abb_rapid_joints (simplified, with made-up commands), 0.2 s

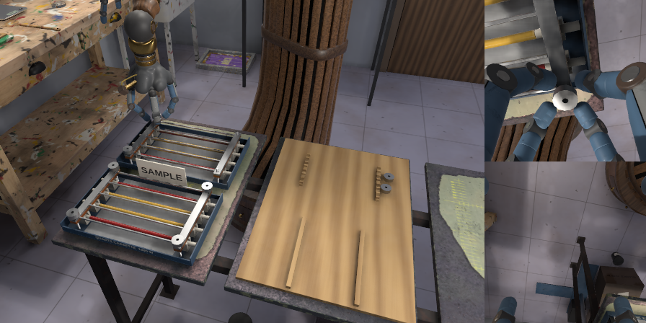R joints 84 65 -101 133 64 -100 -41, 462 -353 236, 0 0 -100, 0 100 0, 195, tips 0 -110 179, 109 0 179, 0 109 179, -109 0 179. L joints -60 79 120 93 -75 -62 117, 629 78 68, 0 0 -100, 92 -39 0, 36, tips 0 28 179, 27 1 178, 0 -28 179, -28 0 179. Torso joints 490. Camera 1049 1027 730, -48 -59 -65, -77 63 -1
T_ROB_R: MoveAbsJ [84.1,64.6,-100.8,133.1,64.1,-99.8,-40.9], v10, fine, tool0;
T_ROB_R: g_MoveTo 195.4;
T_ROB_R: Set_thumb [0.0,-109.6,178.9];
T_ROB_R: Set_index [109.4,0.0,179.0];
T_ROB_R: Set_middle [0.0,109.4,179.0];
T_ROB_R: Set_ring [-109.4,0.0,179.0];
T_ROB_L: MoveAbsJ [-60.1,78.6,120.1,93.4,-74.6,-61.7,116.8], v10, fine, tool0;
T_ROB_L: g_MoveTo 36.1;
T_ROB_L: Set_thumb [0.0,27.9,178.6];
T_ROB_L: Set_index [27.3,0.6,178.4];
T_ROB_L: Set_middle [0.3,-27.8,179.1];
T_ROB_L: Set_ring [-27.8,0.3,178.9];
Set_torso [490.3];

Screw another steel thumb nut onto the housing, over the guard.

T_ROB_L: MoveAbsJ [-58.8,80.9,122.5,93.4,-76.7,-58.9,140.0], v50, fine, tool0;
T_ROB_L: g_MoveTo 36.0;
T_ROB_L: Set_thumb [0.0,27.3,178.6];
T_ROB_L: Set_index [27.5,0.5,178.4];
T_ROB_L: Set_middle [0.2,-27.9,179.1];
T_ROB_L: Set_ring [-27.2,0.3,178.1];
